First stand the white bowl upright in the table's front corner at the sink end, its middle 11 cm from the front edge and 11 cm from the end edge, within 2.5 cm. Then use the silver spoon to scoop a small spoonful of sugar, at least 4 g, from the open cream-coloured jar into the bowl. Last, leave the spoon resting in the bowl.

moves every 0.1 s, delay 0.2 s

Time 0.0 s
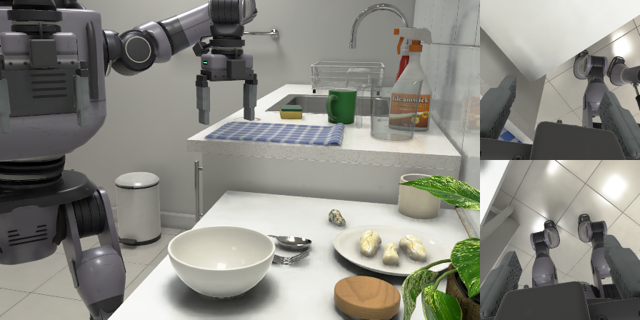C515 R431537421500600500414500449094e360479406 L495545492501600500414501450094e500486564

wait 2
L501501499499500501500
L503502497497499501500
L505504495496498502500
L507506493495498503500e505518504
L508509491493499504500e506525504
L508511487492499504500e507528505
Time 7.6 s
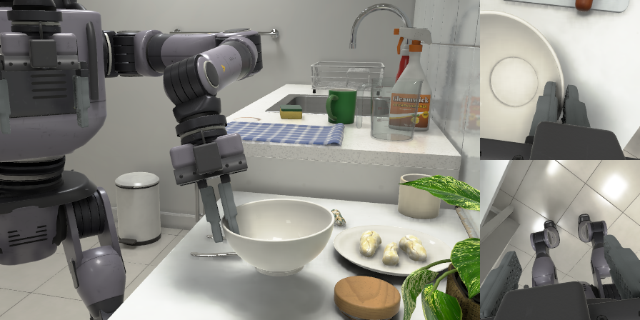C515 R431537421500600500414500449094e360479406 L498570400524592468403521488011e501511485

L507501550501482500500
L507500549501482499500
L507501549500482499500
L506501550500481500500e510496533
L506501550500481500500
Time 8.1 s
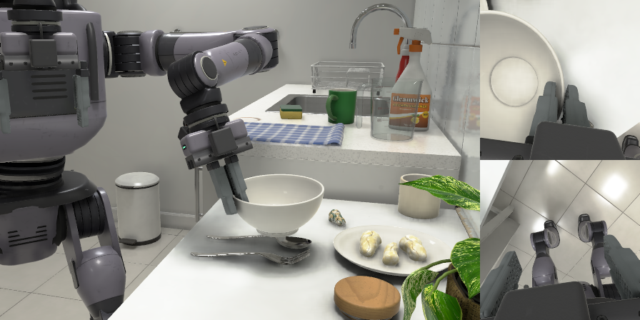C515 R431537421500600500414500449094e360479406 L502569426532592478412520457011e510510502

L506500550501482499500
L506501550501482499500
L506501550501482500500
L505501550501482500500
L505503548501482500500
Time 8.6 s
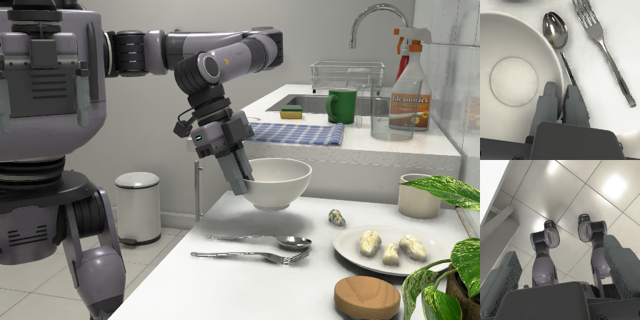C515 R431537421500600500414500449094e360479406 L505570452538592489432520430011e514510520

L504510539501486500500
L503517529501490500500
L502520516501494499500
L500519506
L499514501
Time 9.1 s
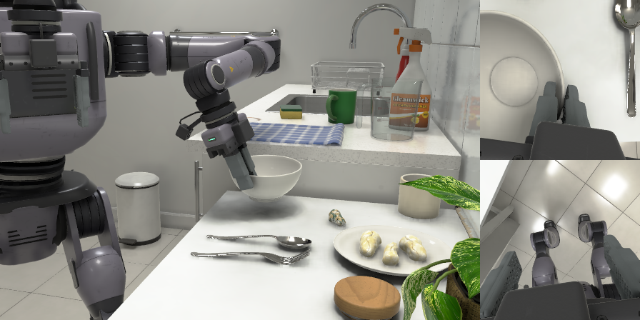C515 R431537421500600500414500449094e360479406 L507575472539592499451520415011e514513537

L500508500e501499496
L500503500
hold
hold
hold
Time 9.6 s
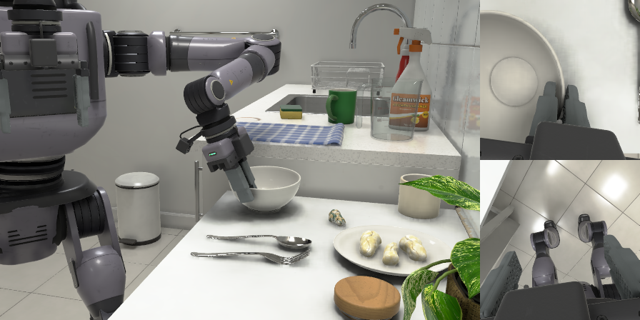C515 R431537421500600500414500449094e360479406 L507581473539592500452520414011e514514537

hold
hold
L500500501502500499500
hold
L500500500501500500500
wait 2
L500500500500500500525
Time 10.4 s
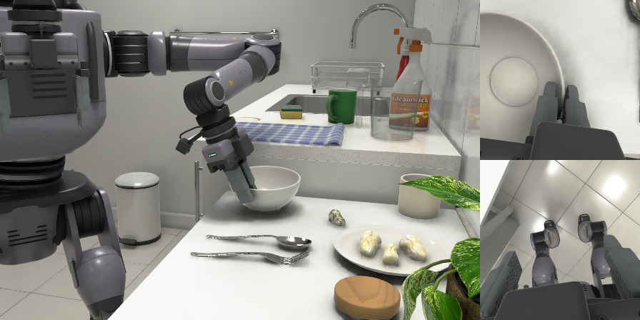C515 R431537421500600500414500449094e360479406 L507581473539592501452521415011e514514536

hold
L500499501
hold
hold
hold
L500499500
